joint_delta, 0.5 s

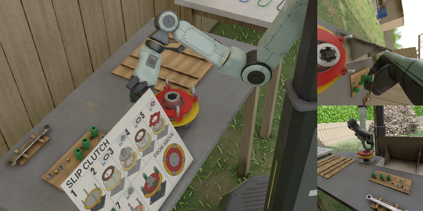R joints -73 17 109 43 -95 -97, 105 567 181, 7 59 -81, -99 11 0, 8, tips 20 37 148, 21 75 150, 8 54 76, -13 52 67. Torso joints 696. Base. Camera -979 540 1149, 72 -3 -69, -11 -99 -6

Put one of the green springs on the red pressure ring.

R521442626484459578492t501513496i502487496m500499500r500500500 B500500500
